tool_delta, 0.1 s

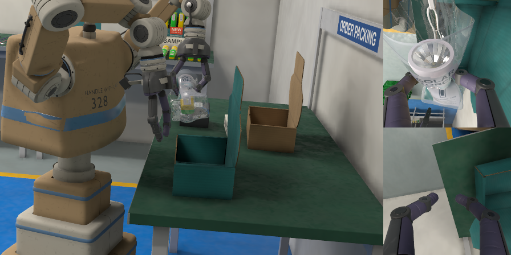R -40 371 1326, 20 98 -6, 29 0 96, 28, tips 0 -23 146, 0 21 146. L 26 326 1608, 2 97 -22, 100 0 9, 31, tips 0 9 145, 0 -38 146. Base. Camera 1347, 2 26 97, 100 -8 0

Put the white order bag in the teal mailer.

R500500500500500500501i500500500 L471522517502502507485t500480489i500536489 B500500500
